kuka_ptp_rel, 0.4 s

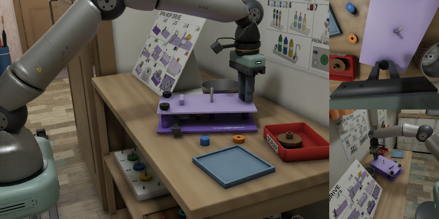R joints 13 42 4 64 -3 75 -6, 669 -115 880, 0 0 -100, 4 100 0, 25. Torso joints 355. Base. Camera 128 -935 1214, 32 88 -35, 93 -36 -5

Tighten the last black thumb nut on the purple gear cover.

PTP_REL {A1 -5.82, A2 0.01, A3 -10.70, A4 0.25, A5 7.30, A6 -0.16, A7 47.14}
GRIP(0.0)
